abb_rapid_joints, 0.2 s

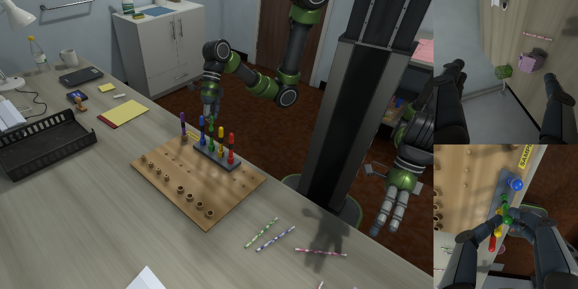R joints 35 -1 133 29 -105 142, 393 -384 193, -5 -3 -100, -95 -31 6, 7, tips 0 -12 145, 12 12 146, -12 11 146. L joints 0 -3 132 0 -110 0, 545 222 228, 86 0 -51, -51 0 -86, 126, tips 0 75 145, 12 -74 147, -12 -74 147. Torso joints 600. Base. Camera 1047 142 775, -60 -46 -65, -60 80 -1
T_ROB_R: MoveAbsJ [34.7,-0.7,133.4,29.1,-105.4,141.7], vmax, fine, tool0;
T_ROB_R: g_MoveTo 6.9;
T_ROB_R: Set_thumb [0.0,-12.4,145.1];
T_ROB_R: Set_index [11.5,11.9,146.1];
T_ROB_R: Set_middle [-11.5,11.3,146.3];
T_ROB_L: MoveAbsJ [0.3,-2.7,132.2,0.1,-110.2,-0.2], vmax, fine, tool0;
T_ROB_L: g_MoveTo 126.1;
T_ROB_L: Set_thumb [0.0,75.2,145.4];
T_ROB_L: Set_index [11.5,-74.1,146.5];
T_ROB_L: Set_middle [-11.5,-74.1,146.5];
Set_torso [599.6];
Set_base [0.0,0.0,0.0];

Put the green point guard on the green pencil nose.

T_ROB_R: MoveAbsJ [33.2,-1.4,133.3,26.7,-104.6,141.2], vmax, fine, tool0;
T_ROB_R: g_MoveTo 0.0;
T_ROB_R: Set_thumb [0.0,-6.9,143.2];
T_ROB_R: Set_index [11.5,7.2,144.4];
T_ROB_R: Set_middle [-11.5,6.2,144.5];
Set_base [0.2,0.0,0.0];
